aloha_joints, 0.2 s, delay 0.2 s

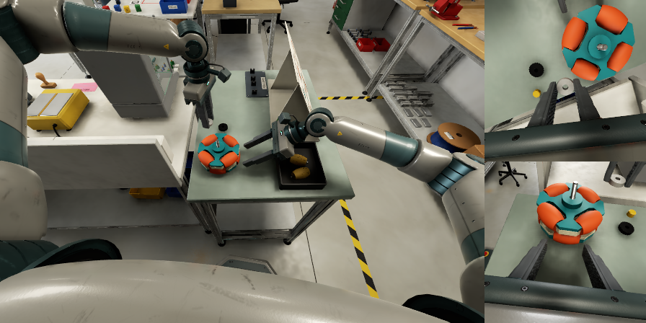R joints 60 34 -78 108 -89 48 -35, 521 50 44, -8 76 -64, 99 10 0, 69. L joints 102 39 -110 106 -85 75 -32, 594 203 115, 1 0 -100, -99 12 -1, 32. Torso joints 757. Base. Head 8 56. Camera 127 11 590, 55 8 -83, 15 -99 0
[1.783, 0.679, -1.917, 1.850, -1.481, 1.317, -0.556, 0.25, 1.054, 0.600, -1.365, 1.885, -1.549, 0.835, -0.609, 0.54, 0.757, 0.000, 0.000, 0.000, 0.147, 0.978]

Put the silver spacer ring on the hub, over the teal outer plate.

[1.881, 0.638, -1.923, 2.071, -1.427, 1.313, 0.217, 0.00, 1.055, 0.599, -1.364, 1.884, -1.548, 0.836, -0.609, 0.54, 0.756, 0.000, 0.000, 0.000, 0.146, 0.978]
